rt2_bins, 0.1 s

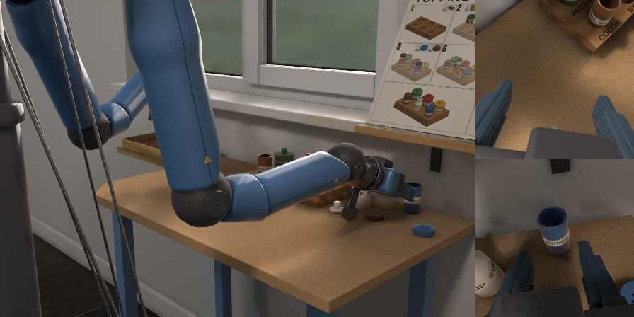R 653 -273 65, 89 0 -46, 1 -100 0, 50. L 580 279 122, 36 -50 -79, -82 -58 0, 88. Base. Camera -406 -889 447, 66 70 -25, 73 -69 -1

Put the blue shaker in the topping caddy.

0 135 128 127 128 128 128 120 128 128 128 128 128 128 15 128 128 128
